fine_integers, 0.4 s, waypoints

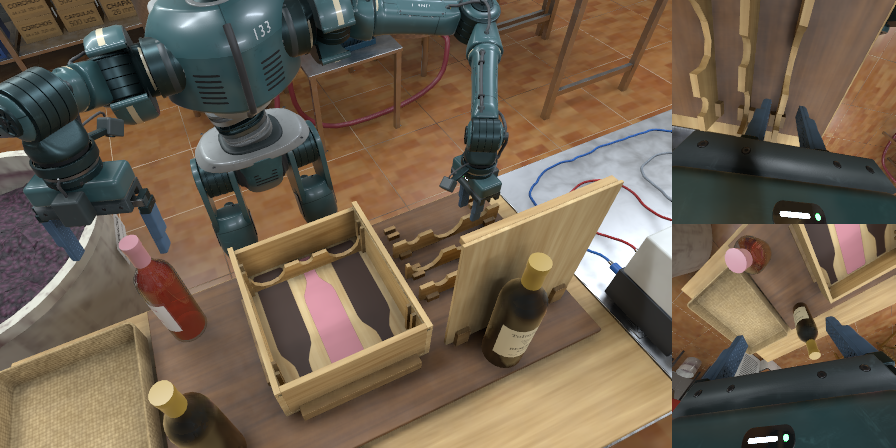R 482 -262 417, 12 -5 -99, 35 94 0, 110. L 414 378 88, 0 0 -100, -100 0 0, 36. Base. Camera 948 -95 876, -61 18 -77, 39 92 -9
48216,-26201,41724,5343,29611,-424,11000,41414,37753,8792,22172,-22255,105,3580,0,0,0

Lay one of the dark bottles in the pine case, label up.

48239,-26204,41710,5345,29610,-422,11000,41515,37852,5626,22173,-22259,126,3580,-12,-11,0
